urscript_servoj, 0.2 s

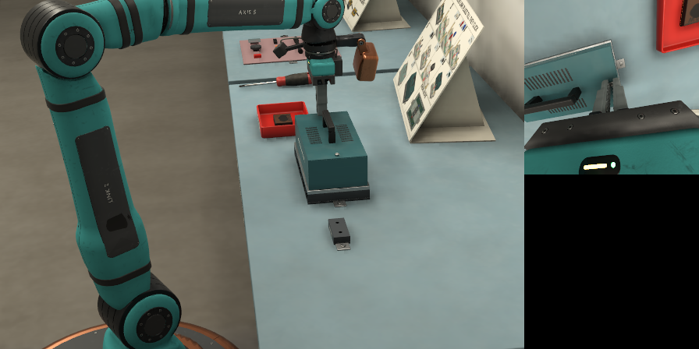R joints -8 -11 111 0 80 30, 534 68 110, 0 0 -100, 37 93 0, 7. Base. Camera -268 -1447 782, 36 83 -43, 91 -42 -5
servoj([-0.1447, -0.1980, 1.9366, -0.0045, 1.3986, 0.5191])
rq_move(238)
set_base([0.000, 0.000, 0.0000])

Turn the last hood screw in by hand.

servoj([-0.1451, -0.1965, 1.9354, -0.0050, 1.4021, 1.1214])
rq_move(254)
